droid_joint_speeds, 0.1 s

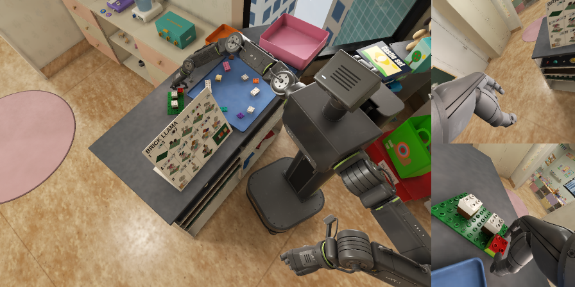R joints 56 87 -96 58 136 -23 -30, 380 -700 34, -2 5 -100, 91 -40 -4, 22, tips 14 15 90, 14 61 90, 5 38 54, -8 35 49, -18 34 44. L joints 134 90 -102 134 94 -81 31, 381 299 361, 0 0 -100, -97 26 0, 30, tips 13 -10 104, 12 -69 105, 5 -37 63, -8 -34 55, -17 -32 50. Torso joints 719. Base. Camera 555 240 1157, -16 -42 -89, -89 45 -6

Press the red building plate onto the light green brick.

[-0.01, -0.02, 0.00, -0.02, 0.04, 0.03, -0.05, 0.70, 0.000, 0.000, 0.000, 0.000, 0.000, 0.000, 0.000, 0.004, 0.012, 0.000, 0.000, 0.010, 0.000, 0.000, 0.000, -0.01, -0.01, -0.01, -0.01, -0.01, 0.01, 0.00, 0.63, 0.000, 0.000, 0.000, 0.000, 0.000, 0.000, 0.000, 0.000, 0.000, 0.000, 0.000, 0.000, 0.000, 0.000, 0.000, 0.000, 0.000, 0.000, 0.00]
